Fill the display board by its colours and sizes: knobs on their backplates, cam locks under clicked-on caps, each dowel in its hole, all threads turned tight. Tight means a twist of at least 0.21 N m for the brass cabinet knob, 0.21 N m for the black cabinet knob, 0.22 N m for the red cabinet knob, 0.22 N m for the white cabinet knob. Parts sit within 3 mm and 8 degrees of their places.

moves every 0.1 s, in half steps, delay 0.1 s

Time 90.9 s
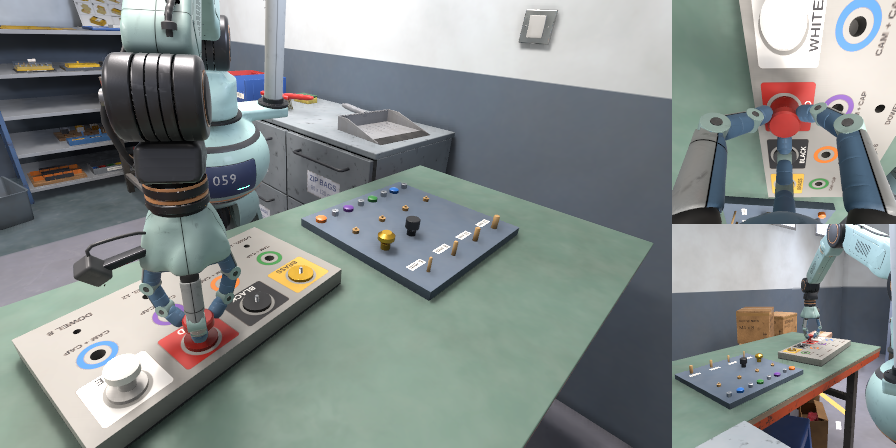C529 R463582335500600500462500593031t500477646i521512647m479513646e446472407

R500500502500464500500i502501500m498501500
R500498502500428500500
R500498500500404500500i503501500m498501500
R500500500500390500500t500498501i503501500m498501500
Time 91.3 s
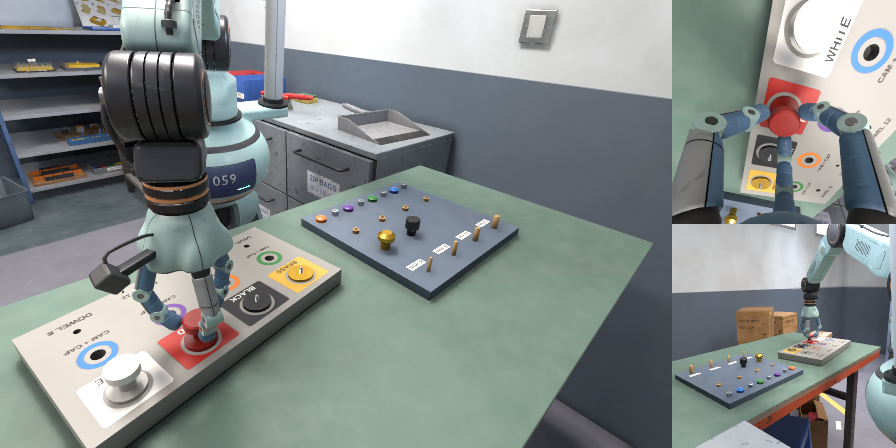C529 R463582335500600500431500573037t500474645i523513647m477514646e446472407

R500500500500384500500t500497501m498501500
R500500500500384502500i501501500
R500500500500384502500i501501500m499500500
R500502500502384502500t500499500
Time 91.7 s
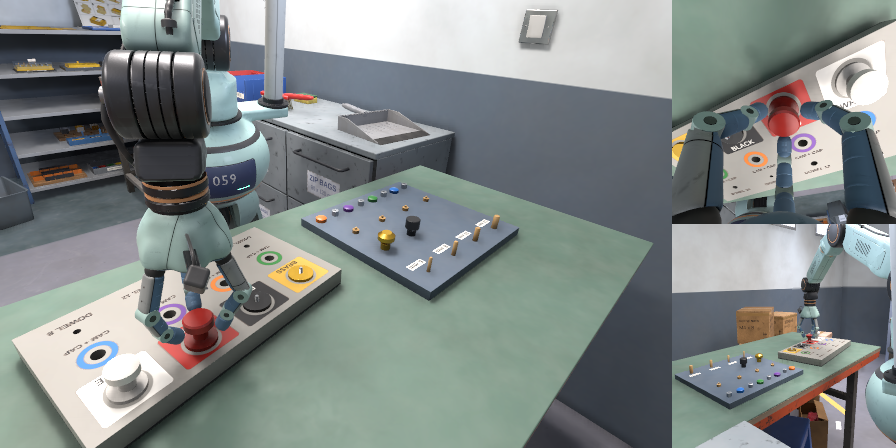C529 R463582335500600500400500494042t500471646i525514647m475515646e446472407

R500500500502386500500
R500500500500384500500
R500500500500384500500
R500500502500384502500
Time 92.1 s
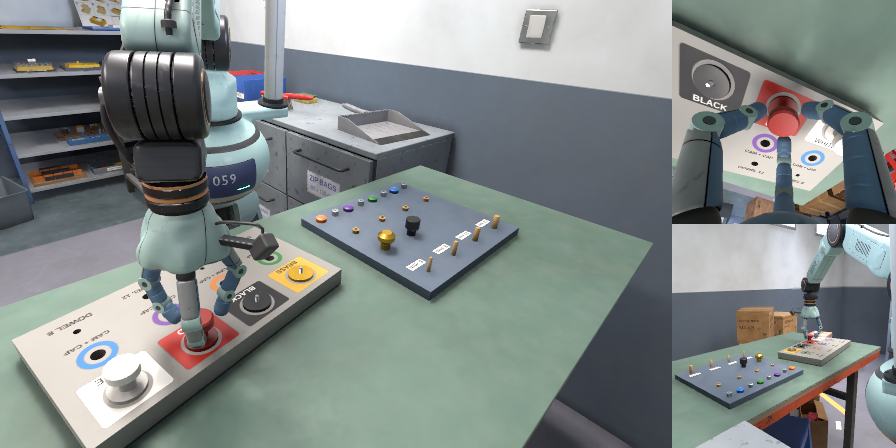C529 R463582335500600500441500419043t500471646i526515647m475515646e446472407

R500500500500384502500
R500500500502386500500
R500500500502386500500
R500500500500384500500
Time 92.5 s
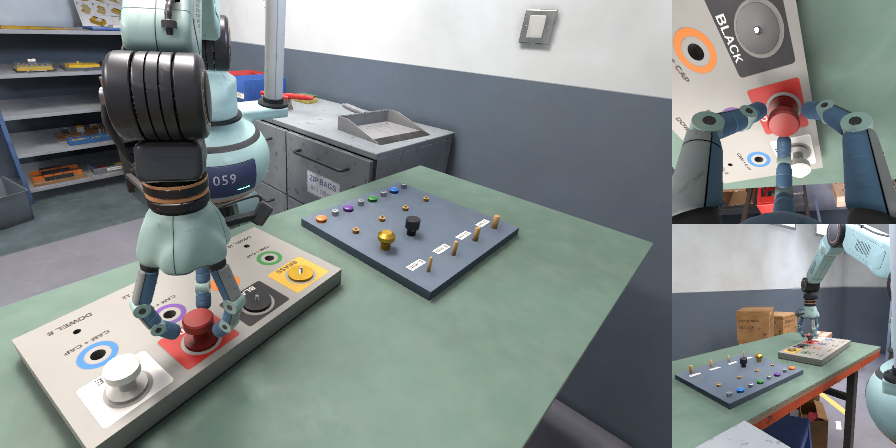C529 R463582335500600500523500403043t500470646i526515647m475515646e446472407

R500500500500382502500
R500500500500384502500
R500500500500384500500
R500500500500384500500
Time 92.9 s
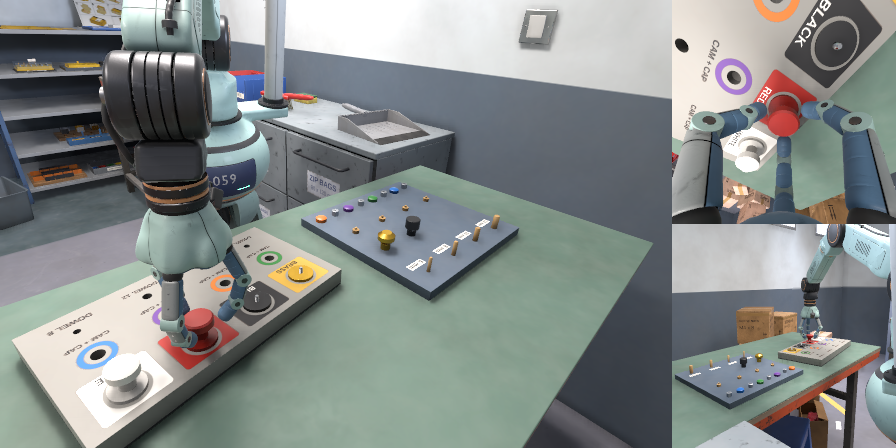C529 R463582335500600500590500456043t500470646i526515647m475515646e446472407

R500500500500382502500
R500500500500384502500
R500500500500384500500
R500500500500384500500
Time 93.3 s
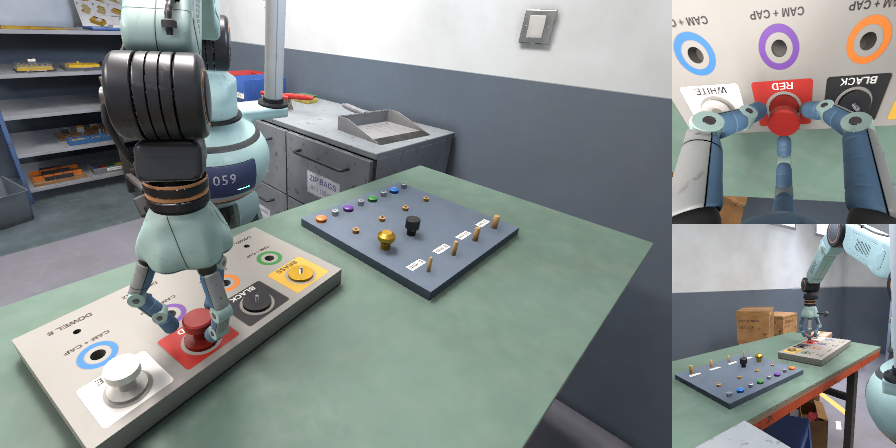C529 R463582335500600500591500541043t500470646i526515647m475515646e446472407

R500500500500382502500
R500500500500386502500
R500500500500396500500
R500500500500412500500
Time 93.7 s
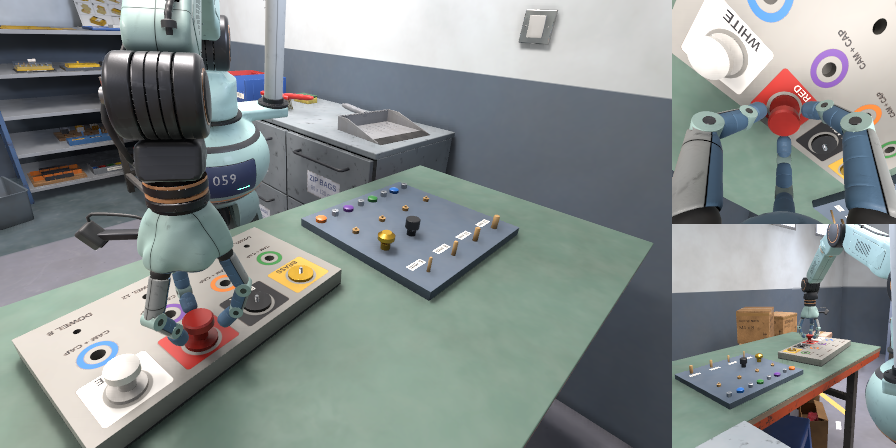C529 R463582335500600500527500596043t500470646i526515647m475515646e446472407

R500500500500450500500
hold
R500500500500498500500
hold
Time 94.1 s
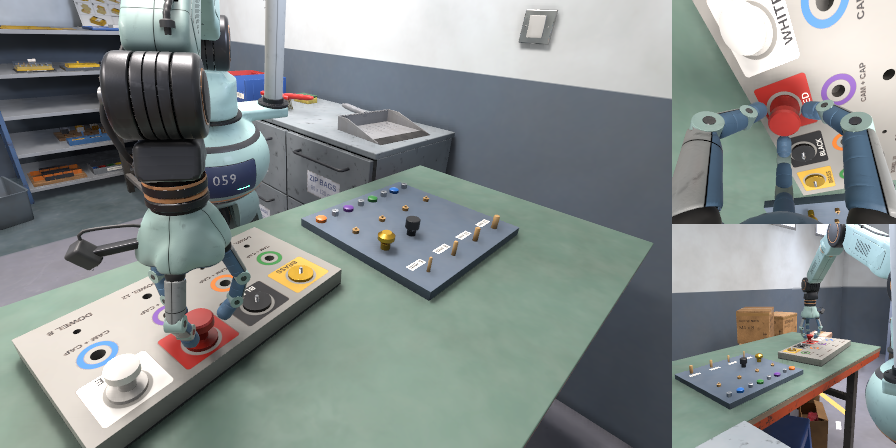C529 R463582335500600500496500600043t500470646i526515647m475515646e446472407

Rt500504500i496498500m504498500
hold
Rt500504500i496498500m504498500
R498500500t500504500i496497500m504498500
Rt500504500i496497500m504498500
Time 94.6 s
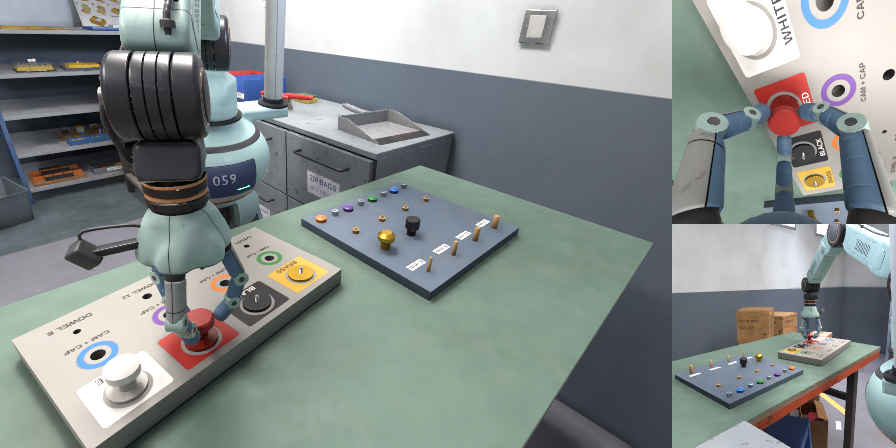C529 R463582335500600500496500600034t500475646i522513647m478513646e446472407

Rt500499500i495497500m499500500
R500502500t500513494i482490491m517490491
Rt500527485i468481477m533481477
R500500500500506500500t500528485i468481476m534481476
R500500500500534500500t500526486i468482477
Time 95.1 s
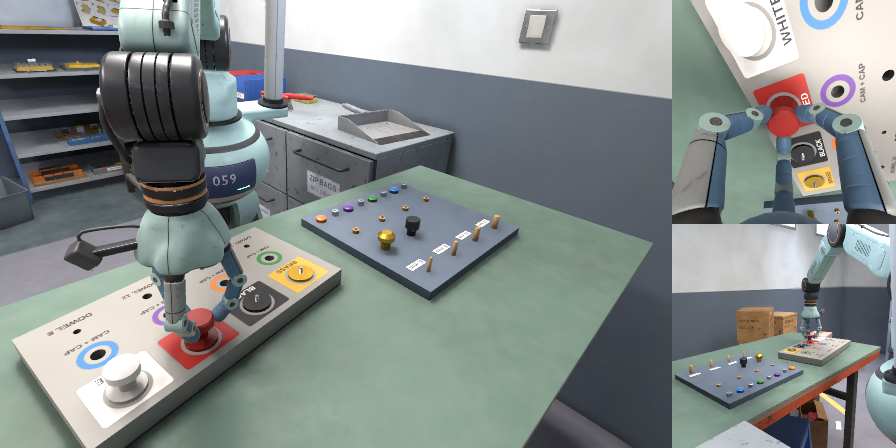C529 R463582335500600500497500600029t500477645i519511646m480511646e446472407

R500500500500568500500m532481477
R500498500500594500500
R500500500500604500500t500527485i466482474m534480475
R500500500500610500500
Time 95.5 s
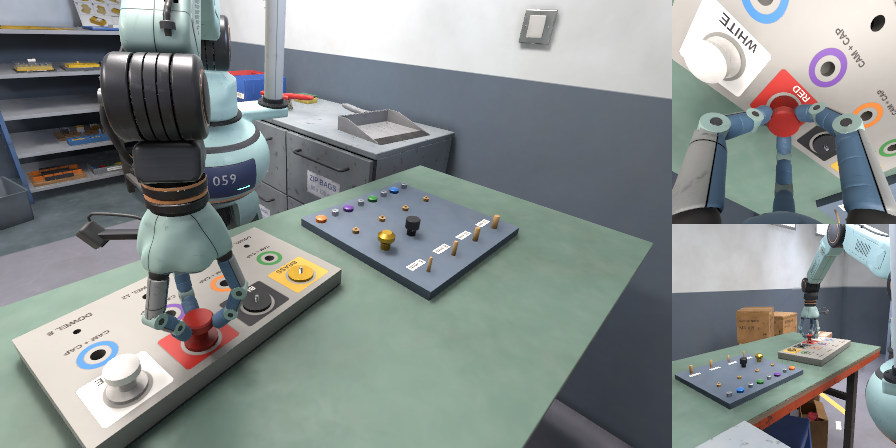C529 R463582335500600500550500587029t500478645i519511646m480511646e446472407

R500500500500612500500t500530482i463480469m537478470
R500500500500610498500t500533479i460478465m540477465
R500500500498610498500t500535477i459477462m542476462
R500500500500612500500m542476463
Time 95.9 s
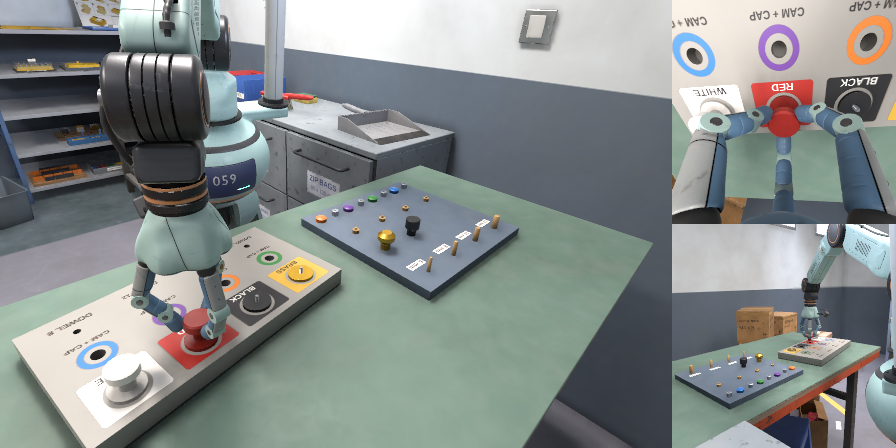C529 R463582335500600500598500521028t500478645i519511646m480511645e446472407

R500498500500612500500t500534478
R500500500500612500500
R500500500500610498500
R500500500500612498500
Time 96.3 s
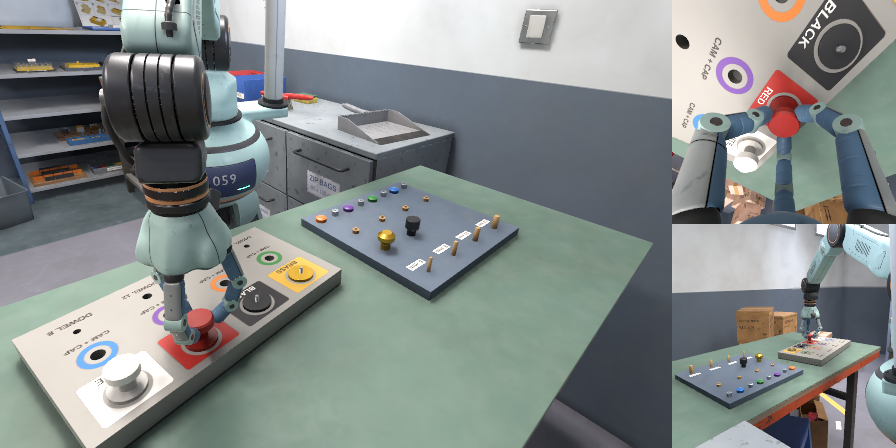C529 R463582335500600500580500441028t500478645i519511646m480511645e446472407

R500500500500610500500
R500500500500610500500
R500500500500610500500
R500500500500610500500
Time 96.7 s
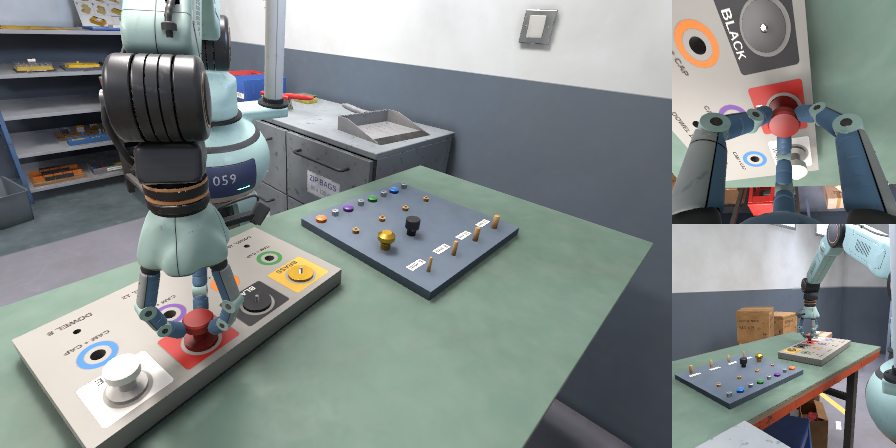C529 R463582335500600500510500400028t500478645i519511646m481511645e446472407

R500500500498612498500
R500500500498614498500
R500500500500612500500
R500500500500610500500
